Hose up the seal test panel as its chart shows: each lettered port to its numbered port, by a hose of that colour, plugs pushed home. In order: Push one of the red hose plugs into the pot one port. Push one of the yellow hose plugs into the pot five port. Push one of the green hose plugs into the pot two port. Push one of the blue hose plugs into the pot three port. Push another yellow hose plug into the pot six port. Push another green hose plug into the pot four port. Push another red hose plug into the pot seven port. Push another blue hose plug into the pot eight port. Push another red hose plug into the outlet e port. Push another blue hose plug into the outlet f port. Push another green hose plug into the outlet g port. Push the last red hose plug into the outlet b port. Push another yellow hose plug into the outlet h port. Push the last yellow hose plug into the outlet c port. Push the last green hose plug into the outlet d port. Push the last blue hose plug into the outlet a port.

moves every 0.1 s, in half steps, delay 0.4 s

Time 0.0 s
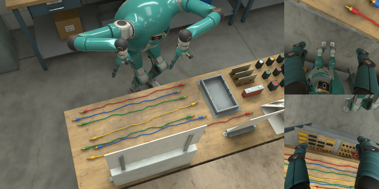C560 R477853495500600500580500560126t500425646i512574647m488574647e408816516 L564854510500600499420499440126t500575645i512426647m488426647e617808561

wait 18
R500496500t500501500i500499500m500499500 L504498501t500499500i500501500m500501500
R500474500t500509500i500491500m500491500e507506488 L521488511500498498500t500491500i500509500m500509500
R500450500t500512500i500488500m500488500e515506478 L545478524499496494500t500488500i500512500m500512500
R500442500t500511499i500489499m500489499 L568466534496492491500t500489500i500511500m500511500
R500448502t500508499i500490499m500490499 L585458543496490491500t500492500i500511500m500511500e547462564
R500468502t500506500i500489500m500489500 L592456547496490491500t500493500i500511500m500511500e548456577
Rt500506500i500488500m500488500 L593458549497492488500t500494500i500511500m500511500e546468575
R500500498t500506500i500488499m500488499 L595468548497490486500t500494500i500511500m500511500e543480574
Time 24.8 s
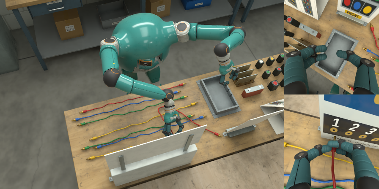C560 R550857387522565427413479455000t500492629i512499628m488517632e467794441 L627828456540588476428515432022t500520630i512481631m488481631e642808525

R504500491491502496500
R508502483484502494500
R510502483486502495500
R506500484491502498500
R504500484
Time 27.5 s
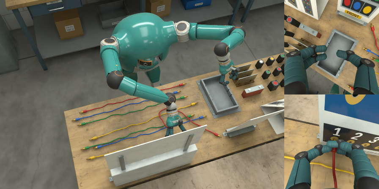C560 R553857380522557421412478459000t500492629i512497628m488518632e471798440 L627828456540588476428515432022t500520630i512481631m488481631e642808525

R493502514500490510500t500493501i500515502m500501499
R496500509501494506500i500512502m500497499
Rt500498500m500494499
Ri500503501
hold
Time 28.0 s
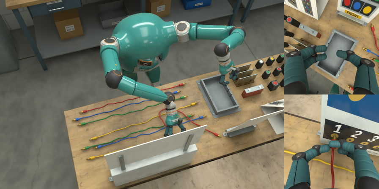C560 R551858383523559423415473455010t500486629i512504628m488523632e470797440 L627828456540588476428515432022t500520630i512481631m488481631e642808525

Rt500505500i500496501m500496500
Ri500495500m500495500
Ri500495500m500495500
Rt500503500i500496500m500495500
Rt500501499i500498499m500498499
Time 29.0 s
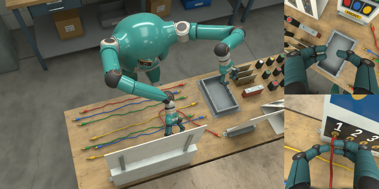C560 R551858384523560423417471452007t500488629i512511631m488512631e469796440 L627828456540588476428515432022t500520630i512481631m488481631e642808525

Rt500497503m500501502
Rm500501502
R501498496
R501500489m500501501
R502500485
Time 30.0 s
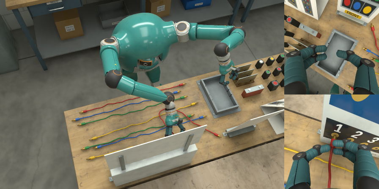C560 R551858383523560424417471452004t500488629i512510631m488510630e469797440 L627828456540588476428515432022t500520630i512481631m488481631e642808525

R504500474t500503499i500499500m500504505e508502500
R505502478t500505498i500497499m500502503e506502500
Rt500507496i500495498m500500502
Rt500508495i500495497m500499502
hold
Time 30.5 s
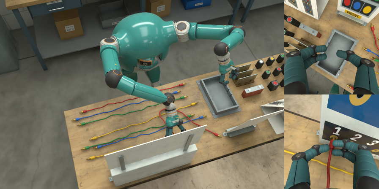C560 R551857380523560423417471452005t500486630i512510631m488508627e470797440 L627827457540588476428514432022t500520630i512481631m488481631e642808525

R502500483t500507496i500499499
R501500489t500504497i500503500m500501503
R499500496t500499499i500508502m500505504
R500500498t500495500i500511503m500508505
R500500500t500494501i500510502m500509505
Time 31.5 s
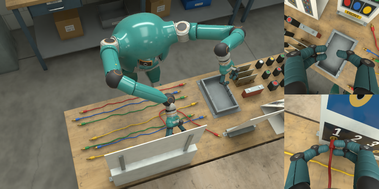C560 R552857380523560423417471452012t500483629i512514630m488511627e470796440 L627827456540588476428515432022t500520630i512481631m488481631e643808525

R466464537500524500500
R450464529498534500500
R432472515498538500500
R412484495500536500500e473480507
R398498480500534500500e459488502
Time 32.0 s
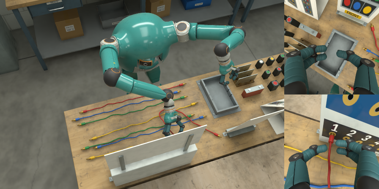C560 R548854386520560422415471455019t500481629i512517630m488519632e468793442 L627828456540588476428515432022t500520630i512481631m488481631e642808525

R392506472498534500500e452496500
R392510472498534500500e452502498
R394506471498532500500e452502500
R396504473500532500500
R394508471500532500500
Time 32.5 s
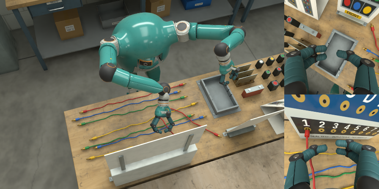C560 R528848388496559419406471484019t500481629i512517630m488518631e462787444 L627827456540588476428514432022t500520630i512481631m488481631e642807525

R392506472498532499500
R392508472498534500500
R392506472498534500500e462508503
R393506469498532500500e462506505
R394506471498532500500
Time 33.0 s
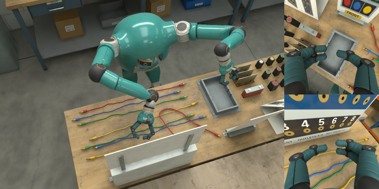C560 R499850381472558423405472513019t500481629i512517630m488518631e448788444 L627828456540588476428514432022t500520630i512481631m488481631e642808525

R394506471498532500500
R394508471498532499500
R402512471498534499500
R413518474498538500500
R437522481498538500500
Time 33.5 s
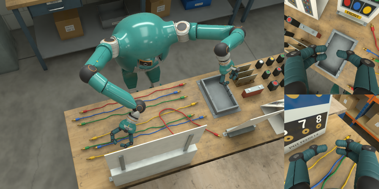C560 R469852373451557434413472541019t500481629i512517630m488518631e437791444 L627827456540588476428514432022t500520630i512481631m488481631e642808525

R459524486498538500500e534522481
R475524490498538500500e546524478
R481528490498538499500
R483530490498538499500
R483530490500536500500
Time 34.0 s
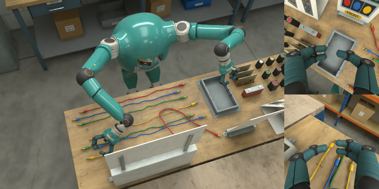C560 R444856367432557453431474568019t500481629i512517630m488518631e434797443 L627828456540588476428515432022t500520630i512481631m488481631e642808525

R488522493500528500500
R493516498498518500500
R496508499498510500500
hold
hold
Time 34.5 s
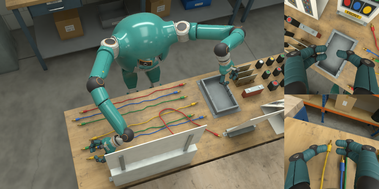C560 R438863364421557479459475588019t500481629i512517630m488518631e446807436 L627828456540588476428515432022t500520630i512481631m488481631e642808525

hold
R497512497500492500500t500498500i500502500m500501500
R492524494500488500500
R492528494500488500500t500499500
R495524497500492500500
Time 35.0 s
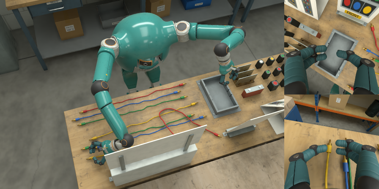C560 R437865364419557486467476591019t500481629i512517630m488518631e450811435 L627828456540588476428515432022t500520630i512481631m488481631e642808525

R498524499
R500522500
R502514500
hold
R500504500
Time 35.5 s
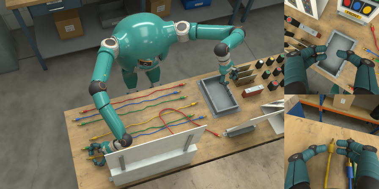C560 R436871363420557479460475588022t500480629i512519631m488518631e447812435 L627828456540588476428515432022t500520630i512481631m488481631e642808525

hold
Rt500504501i500496500m500495500
R500502500t500505501i500495500
R500500500t500505500i500495500m500495499
Rt500504500i500495500m500494500
Rt500503500i500495500
Rt500503500i500495500m500499500
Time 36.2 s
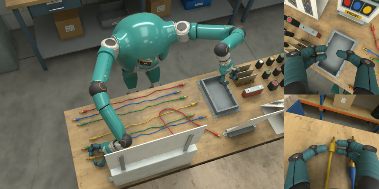C560 R436873363420557479460476588020t500481629i512518631m488518631e447813435 L627828456540588476428515432022t500520630i512481631m488481631e642808525

R500500498t500498499i500495500m500501499
Rt500498499i500495500
Ri500495500
Rt500508496i500496497m500494497
Rt500515492i500492494m500488494
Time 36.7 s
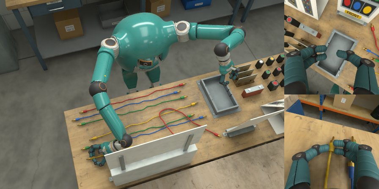C560 R436873363420557479460476588008t500486630i512510631m488512632e447813435 L627828456540588476428515432022t500520630i512481631m488481631e642808525

Rt500519488i500489491m500484491
Ri500491494
Ri500494497m500479488
R500498500t500517488
R500496500i500494497m500478487
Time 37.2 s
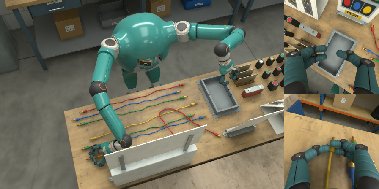C560 R436873363420557479460476588004t500488629i512503628m488514631e447813435 L627828456540588476428515432022t500520630i512481631m488481631e642808525

R500492500
R500474500
R500454502
R502452501500490498500
R503462503501476498500
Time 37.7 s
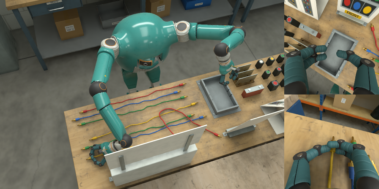C560 R436872363420557479460476588000t500490629i512498626m488515632e447813435 L627828456540588476428515432022t500520630i512481631m488481631e642808525

R501470506502468500500t500517488i500494496m500477486
R503468505502466500500
R508468506503464497500
R510468506503464497500
R512472507501464498500e452470531
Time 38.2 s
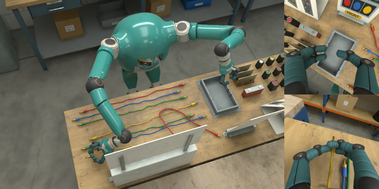C560 R436863363423557473452476584000t500490629i512498626m488515632e442806437 L627828456540588476428515432022t500520630i512481631m488481631e642808525

R517474508502464500500
R519476512504464499500
R521478511503464497500
R524480513501464498500
R528482512501464498500
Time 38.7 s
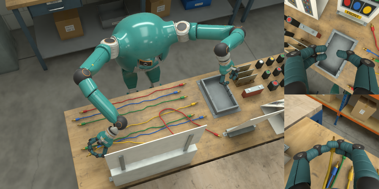C560 R439855364437559450427475564000t500490630i512497626m488515632e428796445 L627828456540588476428514432022t500520630i512481631m488481631e642808525

R530484513501464498500e455508526
R532486513501464498500e458512523
R534488512504462499500
R540490513504462499500
R555494515501464498500
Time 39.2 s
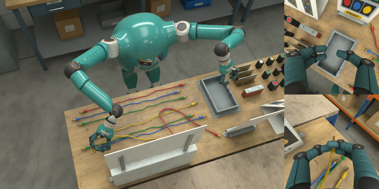C560 R446849367457561433410475535000t500490630i512497626m488515632e416793453 L627828456540588476428514432022t500520630i512481631m488481631e642808525

R570498517501464498500m500476485
R585504520503464497500
R596510519503462497500e520492489
R599514518501462498500e527490485
R598514519501464498500e529492482
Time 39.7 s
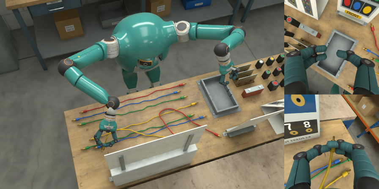C560 R457846370483563424403476502000t500490630i512497626m488515632e408795458 L627828456540588476428515432022t500520630i512481631m488481631e642808525

R589514517504466499500
R581516511504470499500
R570522499501480498500
R559528489
R548530484
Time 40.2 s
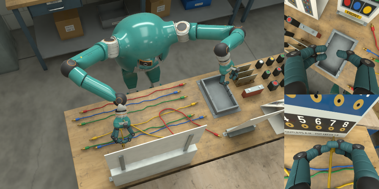C560 R483848375510564424407478469000t500490630i512497626m488515632e413794455 L627828456540588476428515432022t500520630i512481631m488481631e642808525

R539528484
R524518490
R509508496
hold
hold
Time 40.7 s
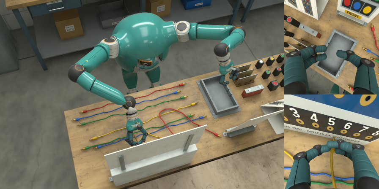C560 R501855375522565427413479456000t500490630i512497626m488515632e424795448 L627828456540588476428515432022t500520630i512481631m488481631e642808525

R504498491493502498500e508498498
R507498480487504497500
R509498479489504497500
R508500482493502498500
R506500482
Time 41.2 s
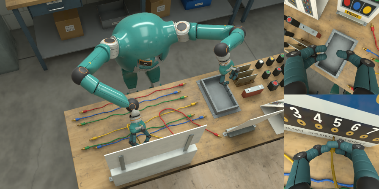C560 R504857373522565427413479456000t500490630i512497626m488515632e427796446 L627828456540588476428515432022t500520630i512481631m488481631e642808525

R504500484
R504500491
hold
R501500496
Rt500517489m500475484
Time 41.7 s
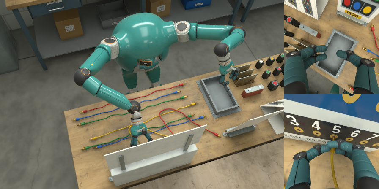C560 R506857368521559422411478459000t500490630i512497626m488515632e430797444 L627828456540588476428515432022t500520630i512481631m488481631e642808525

hold
hold
R502500491
R504500484
R507500478
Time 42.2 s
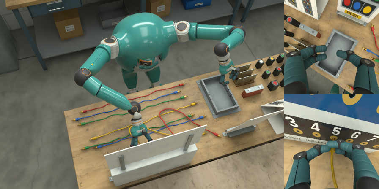C560 R506857367521559422411478459000t500490630i512497626m488515632e430797444 L627827456540588476428515432022t500520630i512481631m488481631e642808525

R507500480
R507498478
R509500477
R507500478
R507500480498500500500t500519486i500494495m500477486
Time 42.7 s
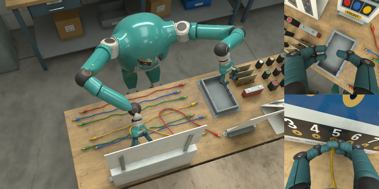C560 R506857366521559422411478459000t500489631i512497627m488514632e432798443 L627827457540588476428515432022t500520630i512481631m488481631e642808525

R506502482
R506502484
Rt500520484m500479490
hold
hold
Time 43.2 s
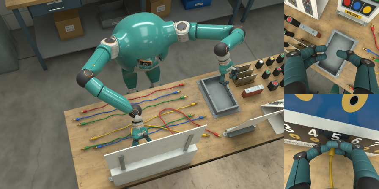C560 R507857363521559422411478460000t500489631i512497626m488514631e433798442 L627827457540588476428514432022t500520630i512481631m488481631e642808525

hold
R504500491t500514490i500496497m500484494
R501498496t500504497i500499499m500495499
R501498498t500499500i500501500m500501500
R500500502t500498500i500502500m500502500
R497500513499494504500t500496500i500503500m500504501
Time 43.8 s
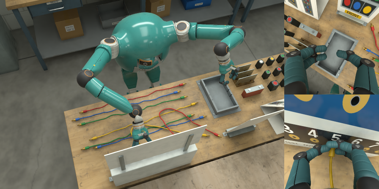C560 R507857363521559422411478460000t500489631i512496626m488514630e434799442 L627827457540588476428514432022t500520630i512481631m488481631e642808525

R494502524500490508500t500495500i500506500m500505500e486488510
R491502529500488510500t500494500i500513502m500508500
R490504527500490510500t500496499i500516503m500504499
R494504516500494506500t500498499m500500499
Ri500508502m500495500
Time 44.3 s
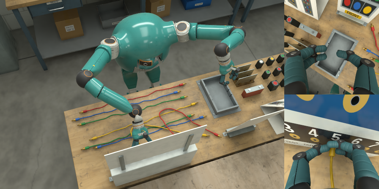C560 R507857364521559422412476458003t500487631i512498627m488516631e432798443 L627828456540588476428515432022t500520630i512481631m488481631e643808525

hold
hold
Rt500506500i500496501m500496500
Rm500495500
Ri500495500m500495500
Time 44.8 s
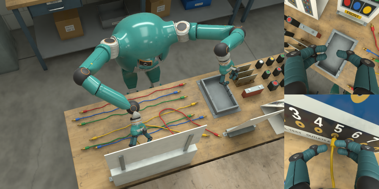C560 R505857369523560423417471452019t500482630i512515630m488520630e429796444 L627828456540588476428515432022t500520630i512481631m488481631e642808525

Rt500503500i500496500m500495500
Rt500503498i500496498m500497498
Rt500501500i500498500m500498500
Rt500504497i500496498m500496498
Rt500499500i500500501m500500501
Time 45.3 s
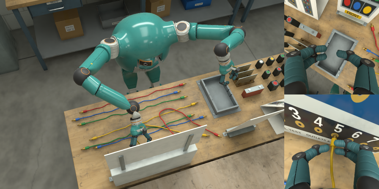C560 R505857369523560423417471452009t500487630i512513631m488513631e429796444 L627828456540588476428515432022t500520630i512481631m488481631e642808525

Rt500499501m500500501
hold
R501500498t500500501
R502500493
R503500489
R504498484
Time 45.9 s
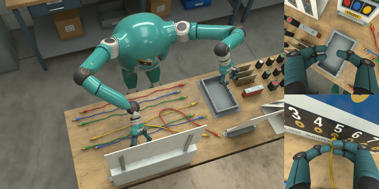C560 R505858369523560423417471452004t500489629i512509631m488510631e429796444 L627828456540588476428515432022t500520630i512481631m488481631e642808525

R506498482m500500501
R507496480
R507498478i500501500
R506498476m500502504
R508500475t500503499m500503505
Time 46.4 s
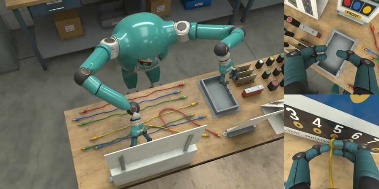C560 R505858368523560424417471453005t500488630i512509631m488509629e430797444 L627827457540588476428514432022t500520630i512481631m488481631e642808525

Rm500504506
Rt500502499i500499500m500505505
Rt500504498i500497499m500502503
Rt500506497i500496498m500500502
Rt500507496i500495497m500499502
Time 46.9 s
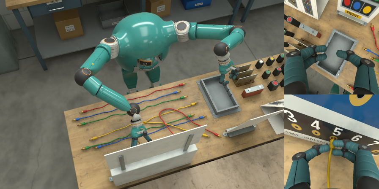C560 R506858366523560424417471452005t500487630i512510631m488508627e431797444 L627827457540588476428514432022t500520630i512481631m488481631e642808525

R503498489t500504498i500498499m500501503
R501496496t500499499i500504500m500506504
R501498498t500495500i500510502m500509504
R500498498t500494501m500509504
R500498498m500510505
R498496500t500498500m500509504
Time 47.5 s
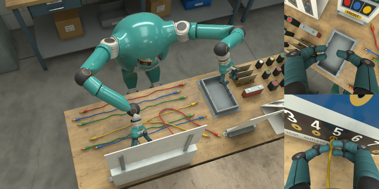C560 R506858366523560424417471452003t500487629i512507629m488508626e431797444 L627827457540588476428514432022t500520630i512481631m488481631e642808525

R494492518m500504502
R486484536500502500500m500499500e477484516
R475470541500512500500m500498499e478478520
R464462538498524500500e482476519
R452466529498532500500e485480516
